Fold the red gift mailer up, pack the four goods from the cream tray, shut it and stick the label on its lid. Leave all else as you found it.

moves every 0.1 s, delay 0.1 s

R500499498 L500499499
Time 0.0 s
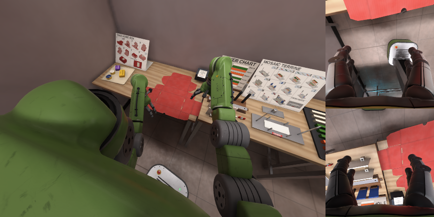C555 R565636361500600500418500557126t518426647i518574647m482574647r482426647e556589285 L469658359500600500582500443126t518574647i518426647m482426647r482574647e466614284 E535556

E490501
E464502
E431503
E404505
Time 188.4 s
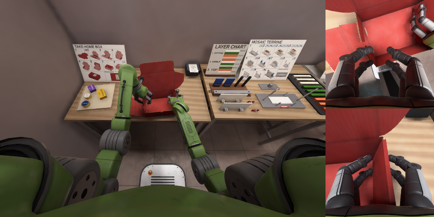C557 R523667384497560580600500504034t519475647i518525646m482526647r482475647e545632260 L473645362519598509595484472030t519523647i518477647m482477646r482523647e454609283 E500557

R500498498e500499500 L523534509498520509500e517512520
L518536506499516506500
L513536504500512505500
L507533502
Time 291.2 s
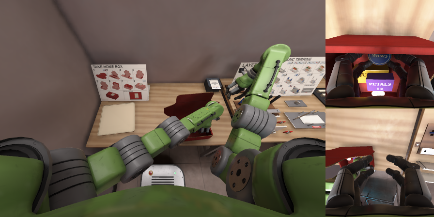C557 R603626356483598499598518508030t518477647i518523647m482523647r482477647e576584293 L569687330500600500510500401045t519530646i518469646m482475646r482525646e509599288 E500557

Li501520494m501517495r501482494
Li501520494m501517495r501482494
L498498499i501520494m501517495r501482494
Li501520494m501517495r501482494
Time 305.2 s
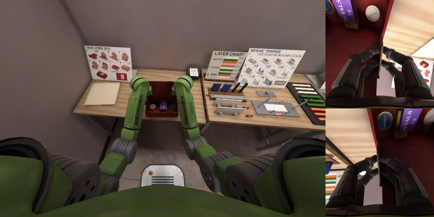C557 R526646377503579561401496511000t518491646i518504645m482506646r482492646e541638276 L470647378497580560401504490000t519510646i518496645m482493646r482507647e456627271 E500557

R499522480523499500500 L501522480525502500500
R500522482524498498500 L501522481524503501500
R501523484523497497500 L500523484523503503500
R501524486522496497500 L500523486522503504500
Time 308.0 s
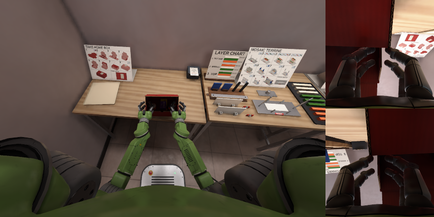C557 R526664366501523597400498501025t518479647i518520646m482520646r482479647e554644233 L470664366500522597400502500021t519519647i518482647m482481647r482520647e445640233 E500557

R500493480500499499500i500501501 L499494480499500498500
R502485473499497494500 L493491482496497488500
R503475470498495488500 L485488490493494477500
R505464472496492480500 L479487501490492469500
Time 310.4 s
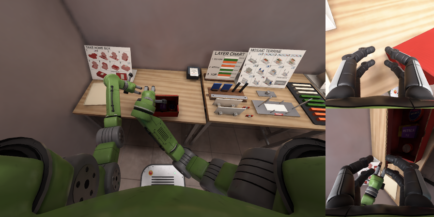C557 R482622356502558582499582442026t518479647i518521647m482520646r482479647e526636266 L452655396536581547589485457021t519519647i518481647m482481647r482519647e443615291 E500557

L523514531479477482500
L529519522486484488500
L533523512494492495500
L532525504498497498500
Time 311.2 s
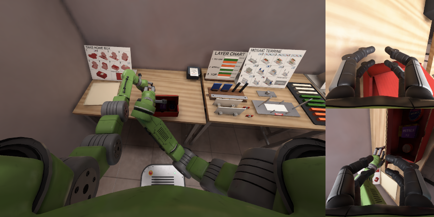C557 R482622355501558582499582442026t518479647i518521647m482520646r482479647e526636265 L473671409545583532588453499021t519519647i518481647m482481647r482519647e448603313 E500557

L507513492
L504508494
hold
hold
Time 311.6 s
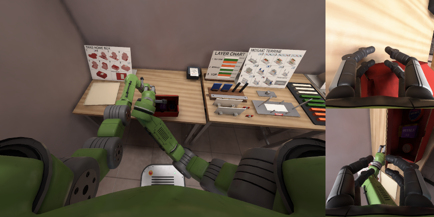C557 R482622356502558582499582442026t518479647i518521647m482520646r482479647e526636265 L476677406545583533588453499021t519519647i518481647m482481647r482519647e449606310 E500557

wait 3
R502499500
hold
hold
R501500499
hold
R500501499t500503500i500496500m500498501r500503500
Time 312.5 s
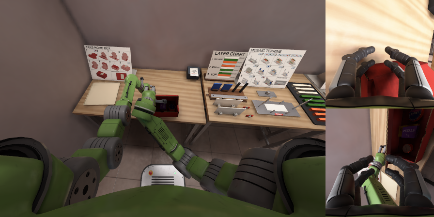C557 R483622356501558582499582442026t518479647i518521647m482520646r482479647e526636265 L476677406545583533588453499021t519519647i518481647m482481647r482519647e449606310 E500557

R499506497t500506500i500494500m500496501r500505500 L500499497
R498511497r500506500 L499499495
R498515503t500506500i500494500m500494500r500506500
R500516510t500506500i500494500m500494500r500506500 L500498498
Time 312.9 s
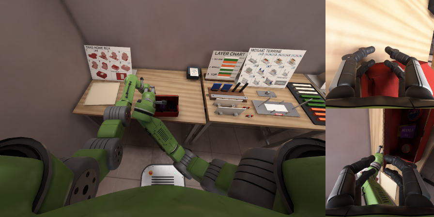C557 R482625355502558582499582442017t518484647i518517647m482518647r482483647e527637264 L476677405545583533588453499021t519519647i518481647m482481647r482519647e449607309 E500557

R501516515t500505500i500494500m500494500r500506500
R501515514t500506500i500494500m500494500r500506500
R501509508t500505500i500494500m500494500r500506500
Rt500505500i500494500m500494500r500506500
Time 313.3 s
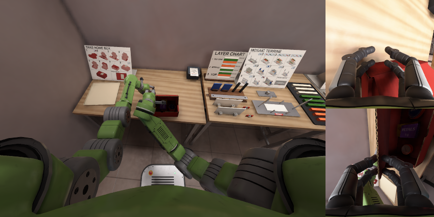C557 R482633361502558582499582442004t518490647i518510647m482511647r482489647e528637265 L475677405545583533588453499021t519519647i518481647m482481647r482519647e449607309 E500557

Rt500505497i500491496m500492496r500508496
R501502497501500500500t500517490i500475485m500476486r500524486
R501513488507500500500t500527482i500462472m500463473r500538472
R500524478513500500500t500530479i500460468m500460469r500541468
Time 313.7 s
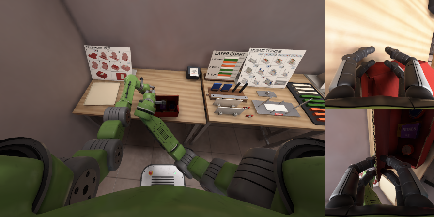C557 R482634362502557582499582443000t518493646i518507647m482507646r482493647e529638265 L475677405545583533588453499021t519519647i518481647m482481647r482519647e449607309 E500557

R501531474516500500500i500461470m500462471r500540469
R501533476517500500500t500529481
R500535480516500500500r500539470
R500537484516500500500
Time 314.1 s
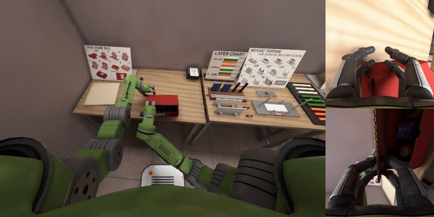C557 R482645353502539592499592461000t518494646i518506646m482506645r482494645e541643252 L475677405545583533588453499021t519519647i518481647m482481647r482519647e449607309 E500557

R500539485516500499500
R500535487515500499500
R500510497516499500500
R500483508517499500500 L500499499
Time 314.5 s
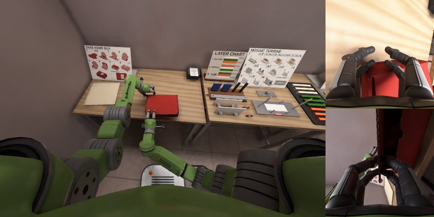C557 R481660347503516599500599484000t518494645i518506646m482506645r482494645e547644247 L475677406545583533588453499021t519519647i518481647m482481647r482519647e449607309 E500557

R501472516517500500500
R501473520517500500500
R501483523520500500500
R501496525522500499500
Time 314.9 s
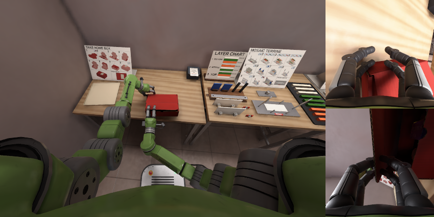C557 R482650353502492600500600508000t518493646i518506645m482506645r482493646e544644249 L475677406545583533588453498021t519519647i518481647m482480647r482519647e449607310 E500557

R501510524515499499500t500530480i500462471m500463473r500540469
R501520521507499500500 Lm500502499
R501517514
R501507505t500528482i500460469m500461471r500538472
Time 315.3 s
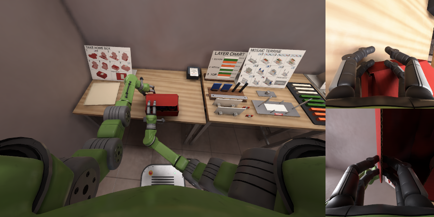C557 R482651362502469595501595531000t518495645i518507646m482507646r482494645e536643256 L475676406545583534588453499021t519519647i518481647m482480647r482519647e449607310 E500557

R501499495496500500500t500527482i500459467m500459468r500538471
R501492487493501500500 Lm500502499
R501484486488501500500
R501481487485500500500m500460469r500537472 Lm500502500r500499500
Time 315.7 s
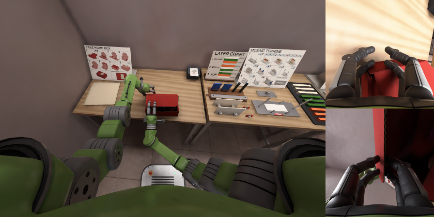C557 R482650360502472596501596528000t518495645i518507646m482507646r482495644e538644254 L475677406545583533588453499021t519519647i518481647m482481646r482520647e449607310 E500557

R500486491490499500500
Lm500500501
hold
Lm500499500
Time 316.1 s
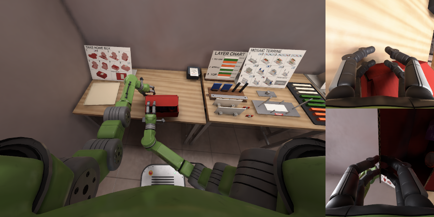C557 R481646357501487599500599513000t518495645i518507646m482506646r482494645e543644250 L475677405545583533588453499021t519519647i518481647m482482646r482519647e449607309 E500557

Rt500521487i500467478m500469480r500530481
Rt500508497i500488495m500488495r500511495
Rt500499500i500501500m500500501r500500501
Rt500499500m500501500r500499500
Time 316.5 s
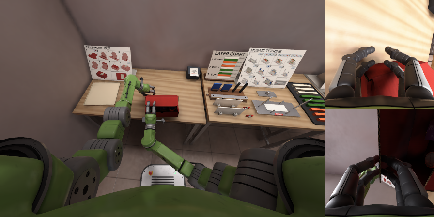C557 R482646356501486599500599514000t518494645i518507646m482507646r482494645e543644250 L475677405545583533588453499021t519519647i518481647m482481646r482519647e449607309 E500557

Rt500499499i500502499m500502499r500499499
Rt500499499m500502499r500499499
Rt500495500i500507500m500506500r500495500
Rt500487500i500512500m500512500r500487500
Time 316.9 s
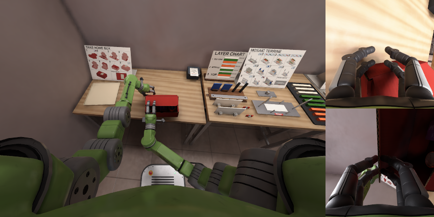C557 R482646357501486599501599514002t518491646i518509646m482509646r482491646e543644250 L475677405545583533588453499021t519519647i518481647m482481646r482519647e449607309 E500557

Rt500480501i500517501m500517501r500479500
Rt500480501i500519501m500519501r500475500
Rt500485501i500517501m500517501r500482501
Rm500512500r500491501
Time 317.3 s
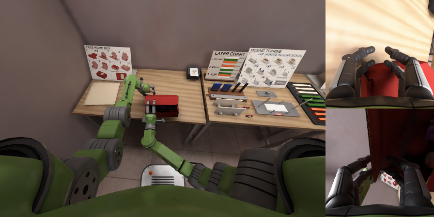C557 R482646357502486599501599514036t518472646i518524647m482524647r482473646e543644250 L475677405545583533588453499021t519519647i518481647m482481646r482519647e449607309 E500557

Rt500496500
hold
hold
hold
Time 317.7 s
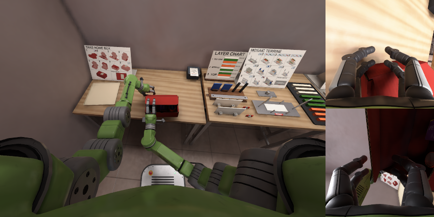C557 R482646357502486599501599514055t518464647i518535647m482536647r482464647e543644250 L475677405545583533588453499021t519519647i518481647m482481646r482519647e449607309 E500557

R501499497
R501501487
R500503475
R499502470499500501500
R500499472496501500500
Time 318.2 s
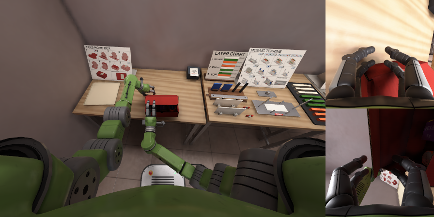C557 R482647351501486599501599514056t518464647i518535647m482536647r482464647e545644248 L475677405545583533588453499021t519519647i518481647m482481646r482519647e449607309 E500557

R502485487484501500500
R503471502471500501500
R502463510465499501500
R501462513463498500500
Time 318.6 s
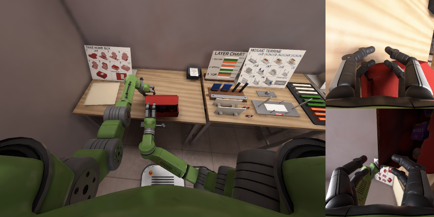C557 R482640346502517599500599483056t518464647i518536647m482536647r482464647e545643248 L475677406545583533588453499021t519519647i518481647m482481646r482519647e449607310 E500557

R499465515463498500500
R498470517463498500500
R498482523462498500500
R499495531462499500500
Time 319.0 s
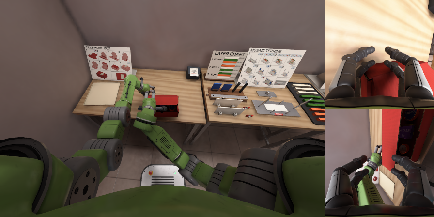C557 R482628352500560580500580440056t518464647i518536647m482536647r482464647e530637262 L475677406545583533588453499021t519519647i518481647m482481646r482519647e449607309 E500557

R501505536463500500500
R502509535466500500500
R502506521478500500500
hold
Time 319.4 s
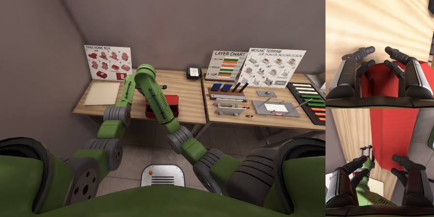C557 R482630366500593537501537407056t518464647i518536647m482536647r482464647e518616290 L475677405545583533588453499021t519519647i518481647m482481646r482519647e449607309 E500557

hold
hold
hold
hold
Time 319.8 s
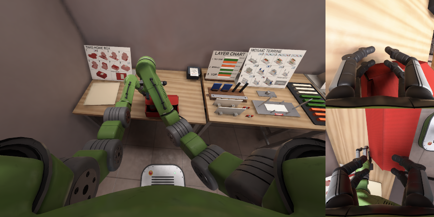C557 R482631367500595531501531405056t518464647i518536647m482536647r482464647e518613293 L475677405545583533588453499021t519519647i518481647m482481646r482519647e449607309 E500557

R501501501
hold
R500500499
hold
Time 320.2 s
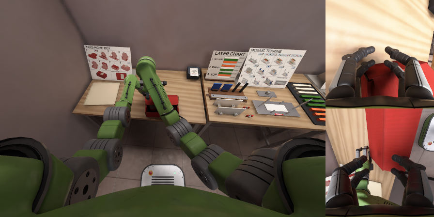C557 R482631367500595531501531405056t518464647i518536647m482536647r482464647e518613293 L475677405545583533588453499021t519519647i518481647m482481646r482519647e449607308 E500557

R501499498
hold
R501503497496500500500 L500499498e500493502
R501509494489500500500 L500499497500499500500
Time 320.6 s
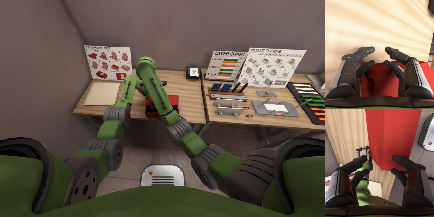C557 R482631367500595531501531405056t518464647i518536647m482536647r482464647e518613293 L475677405545583533588453499021t519519647i518481647m482481646r482519647e449607309 E500557

R501514492483500500500 L499499495501498500500
R501517490481500500500 L499501494
R501515490486500500500 L499498496500499501500
R501516489495501500500
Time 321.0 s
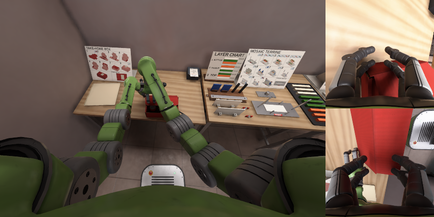C557 R482639364500600509501509400056t518464647i518536647m482536647r482464647e518608297 L475679404544583534588453500021t519519647i518481647m482481646r482519647e449609306 E500557

R501517488504500500500
R501517488513500500500
R501515489518500501500i500501499
R501513491519500501500 L501499498
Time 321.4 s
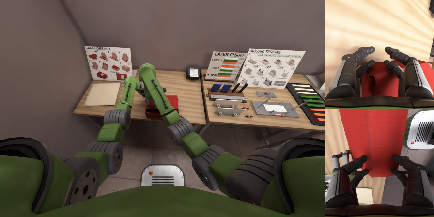C557 R482647360500599513500513401056t518464647i518536647m482536647r482464647e520615291 L475679403543583534589454501021t519519647i518481647m482481646r482519647e449609306 E500557

R501513494519500500500
R501515496519500500500
R501515500516500500500m500499500
R501516507
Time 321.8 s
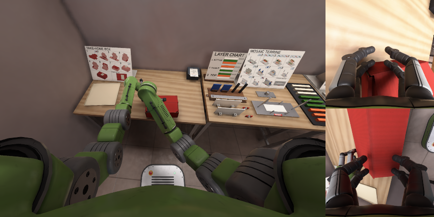C557 R482653358500592540500540408057t518464647i518536646m482537646r482464647e524629278 L475679404544583534589453500021t519519647i518481647m482481646r482519647e449609307 E500557

R501515513499500500500i500499501
R501511516490500500500m500498500
R501508516486500500500
R501507514488500500500m500497500
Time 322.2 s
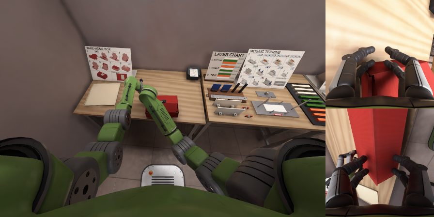C557 R482659363500592539500539408058t518464647i518538647m482538647r482464647e524629280 L475678404544583534589454500021t519519647i518481647m482480647r482519647e449609307 E500557

R501510507495500500500i500496500m500496500
R500515497507500500500
R501515492513500500500i500495500m500495500
R501508494t500503499r500505499 Lm500501500
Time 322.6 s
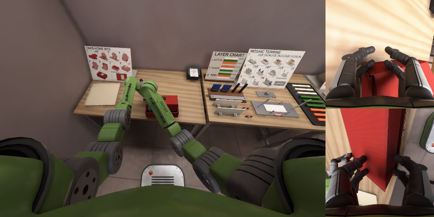C557 R482664365500594533501533406059t518464647i518539647m482538647r482463647e523628283 L475679403544583534589454500021t519519647i518481647m482481646r482519647e449609306 E500557

R501503498503500501500t500508499i500491499m500492499r500511498
Ri500492499r500512498e502490498
Rm500492499r500510499e501489499 Lm500502500
R500500499i500492498r500508499
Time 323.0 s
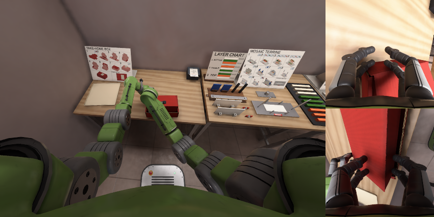C557 R482666365500592540500540408056t518465646i518537647m482537647r482465646e525631279 L475679404544583534589454500021t519519647i518481647m482481647r482519647e449609307 E500557

hold
Ri500493499m500492499
Rt500504499i500495499m500494499r500506499
R500500498496500500500t500502500i500498500m500497499r500503500
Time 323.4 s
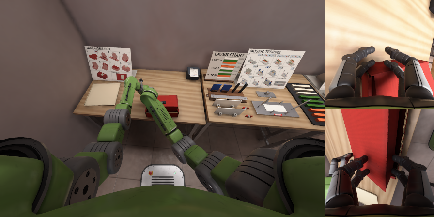C557 R482665365500591540500540409053t518466646i518535646m482535647r482466646e525631279 L475679404544583534589454500021t519519647i518481647m482481647r482519647e449609306 E500557

R500500498491500500500t500501500i500499500m500499500r500502500
R501501498486500500500t501500500i500501500r500501500
R501502498484500500500m500499500r500501500
R501503498484500500500 L498496502
